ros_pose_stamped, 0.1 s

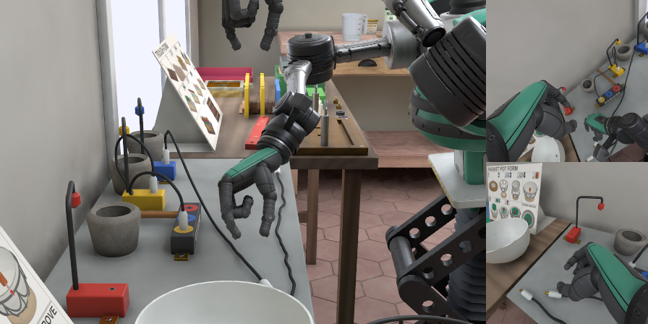R 410 329 944, -17 60 -78, 96 28 0, 15, tips 15 26 125, 15 69 126, 7 43 74, -10 40 66, -21 39 60. L 415 266 1219, 0 -1 -100, -100 1 0, 16, tips 15 -26 124, 15 -68 125, 6 -44 74, -9 -40 66, -21 -39 59. Base. Camera 321 1241 1343, 10 -95 -30, -99 -11 -1
right_pose: {position: {x: 0.4104, y: 0.3285, z: 0.9439}, orientation: {x: -0.566, y: -0.756, z: -0.199, w: 0.262}}
right_gripper: {position: 0.0152}
right_thumb: {thumb_x: 0.0151, thumb_y: 0.0256, thumb_z: 0.1246}
right_index: {index_x: 0.0150, index_y: 0.0686, index_z: 0.1259}
right_middle: {middle_x: 0.0066, middle_y: 0.0431, middle_z: 0.0745}
right_ring: {ring_x: -0.0097, ring_y: 0.0403, ring_z: 0.0661}
right_little: {little_x: -0.0213, little_y: 0.0392, little_z: 0.0597}
left_pose: {position: {x: 0.4148, y: 0.2655, z: 1.2193}, orientation: {x: 0.702, y: -0.712, z: 0.001, w: 0.003}}
left_gripper: {position: 0.0155}
left_thumb: {thumb_x: 0.0149, thumb_y: -0.0256, thumb_z: 0.1245}
left_index: {index_x: 0.0153, index_y: -0.0683, index_z: 0.1255}
left_middle: {middle_x: 0.0062, middle_y: -0.0440, middle_z: 0.0742}
left_ring: {ring_x: -0.0094, ring_y: -0.0396, ring_z: 0.0662}
left_little: {little_x: -0.0208, little_y: -0.0387, little_z: 0.0592}
base: {forward: 0.0000, left: 0.0000, turn_left: 0.000}

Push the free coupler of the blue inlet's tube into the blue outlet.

right_pose: {position: {x: 0.4060, y: 0.3311, z: 0.9325}, orientation: {x: -0.552, y: -0.766, z: -0.194, w: 0.266}}
right_gripper: {position: 0.0151}
right_thumb: {thumb_x: 0.0151, thumb_y: 0.0257, thumb_z: 0.1246}
right_index: {index_x: 0.0148, index_y: 0.0684, index_z: 0.1259}
right_middle: {middle_x: 0.0065, middle_y: 0.0432, middle_z: 0.0738}
right_ring: {ring_x: -0.0098, ring_y: 0.0405, ring_z: 0.0655}
right_little: {little_x: -0.0215, little_y: 0.0388, little_z: 0.0599}
left_pose: {position: {x: 0.4149, y: 0.2656, z: 1.2193}, orientation: {x: 0.702, y: -0.712, z: 0.001, w: 0.003}}
left_thumb: {thumb_x: 0.0149, thumb_y: -0.0257, thumb_z: 0.1245}
left_index: {index_x: 0.0156, index_y: -0.0680, index_z: 0.1257}
left_middle: {middle_x: 0.0062, middle_y: -0.0441, middle_z: 0.0744}
left_ring: {ring_x: -0.0095, ring_y: -0.0397, ring_z: 0.0662}
left_little: {little_x: -0.0206, little_y: -0.0386, little_z: 0.0592}
base: {forward: 0.0001, left: 0.0000, turn_left: 0.000}
